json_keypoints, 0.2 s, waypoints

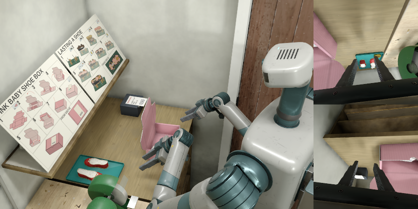R 658 -348 986, 71 15 -68, -20 98 0, 50. L 608 39 991, 61 35 -71, -50 87 0, 54. Base. Camera -138 740 2159, 53 -57 -63, -75 -66 -4
{"right": {"points": [572.6, -365.6, 1068.5, 665.3, -382.4, 986.3, 651.3, -313.5, 986.5]}, "left": {"points": [535.1, -3.8, 1076.5, 589.3, 70.7, 991.1, 626.4, 6.7, 990.9]}, "base": [0.0, 0.0, 0.000]}

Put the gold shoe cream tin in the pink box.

{"right": {"points": [572.7, -365.6, 1068.4, 665.4, -382.5, 986.2, 651.5, -313.5, 986.4]}, "left": {"points": [587.5, 47.4, 1068.8, 633.3, 124.8, 981.1, 675.9, 64.3, 981.2]}, "base": [0.1, -0.1, 0.000]}
